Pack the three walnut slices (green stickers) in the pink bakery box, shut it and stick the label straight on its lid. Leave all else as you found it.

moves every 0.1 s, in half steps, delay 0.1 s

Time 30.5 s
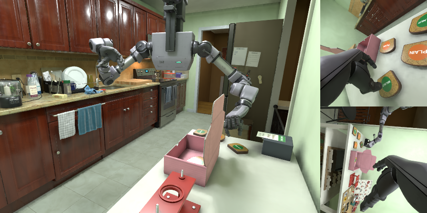C514 R435506481505553415600500506096t515488623i526605624m505606625r484606622l460602603e401529580 L593584447506594467595505532032t515486625i523421626m505456575r489460566l473463560e638532545

L521516481500504500500t500512500i501489500
L514510488t500512500i501489500
Lt500510500i501491500
hold
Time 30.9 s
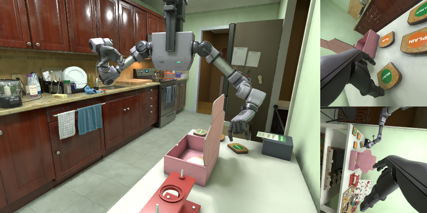C514 R435506481505553415600500506096t515488623i526605624m505606625r484606622l460602603e401529580 L597587444505594467595505530054t515501625i525407626m505456575r489460566l473463560e637533543

hold
L500516500
L500532500t500499500i500501500
L497538500t500497501i500504501m500500499r500500499l500500499
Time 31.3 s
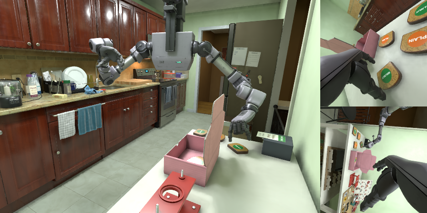C514 R435506481505553415600500506096t515488623i526605624m505606625r484606622l460602603e401529580 L597588444506594467595505530060t515505625i525403626m505456575r489460566l473463560e636534543

L500536500t500501500i500500499r500500501l500499500
L500532500t500498499i500501499
L500526500t500498500i500501500r500499500
L500516500t500503499i500501500m500500501r500500499
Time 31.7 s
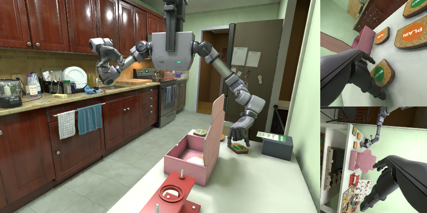C514 R435506481505553415600500506096t515488623i526605624m505606625r484606622l460602603e401529580 L597596444505594467595505530057t515503625i525405626m505456574r489460567l473462560e631540543

Lt500501499r500500499
Lt500499500i500502500m500501500
Lt500492501i500506501m500500497r500500498l500500498
Lt500498500i500501500m500500499r500500501l500501500
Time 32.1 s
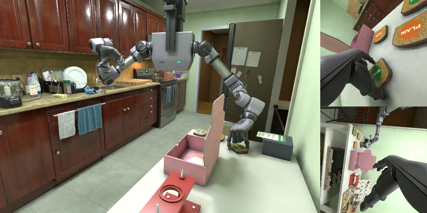C514 R435506481505553415600500506096t515488623i526605624m505606625r484606622l460602603e401529580 L597598444505594467595505530055t515502625i525408626m505457574r489460565l473462559e630540543

Lt500497500i500503500m500500501
Lt500499499i500501499m500500502
Lt500497500i500503500
Lt500497500i500503500
Lt500496500i500504500
hold
Lt499500500i500499500
Lt500497500i500503500m500500499r500500499
Lt500493500i499508500m500500497r500500497l500500498
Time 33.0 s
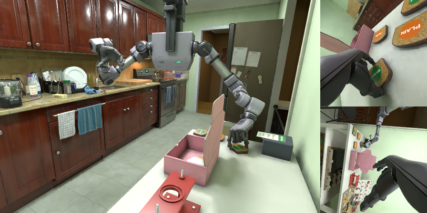C514 R435506481505553415600500506096t515488623i526605624m505606625r484606622l460602603e401529580 L597598444505594467595505530047t515497625i524412626m505457574r489460566l473463560e630540543

Lt500492500
Lt500491500i499509500m500500497r500500497l500500497
Lm500500497r500500497
Lm500500497l500500498
Lm500500497r500500497l500500498
L500496500t501492500m500500497r500500497l500500498
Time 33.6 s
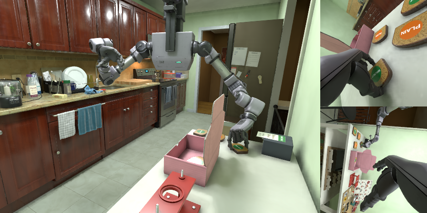C514 R435506481505553415600500506096t515488623i526605624m505606625r484606622l460602603e401529580 L597598444505594467595505530043t514494624i524415626m505456569r489460561l473463556e630540543

L500474500
L499446501m500500497r500499497l500499498
L486422512499496499500
L466412528500490500500t502492500m500500497l500499498
